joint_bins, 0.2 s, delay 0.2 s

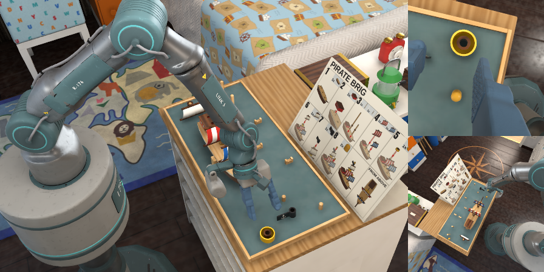R joints 11 46 110 -51 25 -65, 546 -180 101, 6 -35 -94, -98 -20 1, 57. Torso joints 279. Base. Camera 425 -875 1152, 2 70 -72, 99 -13 -10

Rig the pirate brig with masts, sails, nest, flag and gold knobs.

128 130 127 124 129 132 161 128 128 128 128
